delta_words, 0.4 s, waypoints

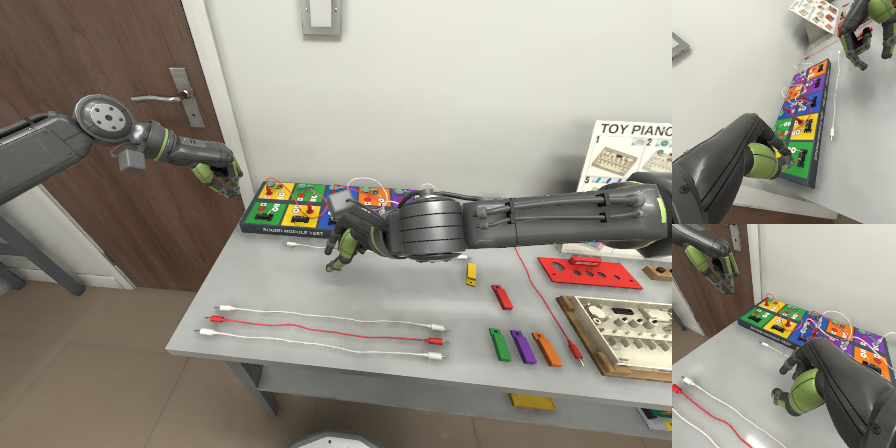R -10 357 304, -49 87 -3, -6 0 100, 13, tips 14 27 123, 16 67 126, 6 44 74, -10 41 65, -22 39 59. L -224 314 451, 14 98 14, -85 19 -49, 0, tips 15 -41 124, 16 -53 126, 7 -44 73, -10 -40 65, -22 -39 59. Base. Head 6 42. Camera 466, 0 67 74, 100 0 0

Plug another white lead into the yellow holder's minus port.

R left 102 down 16 near 27 tipnear 1 cw 4 tipleft 5 close 1t500501501i500501500m500500500r500500500l500501500 L left 14 down 33 near 100 tipnear 14 ccw 18 tipright 8 open 1t500495499i501505498m500500496r500500496l500499497 B500500500
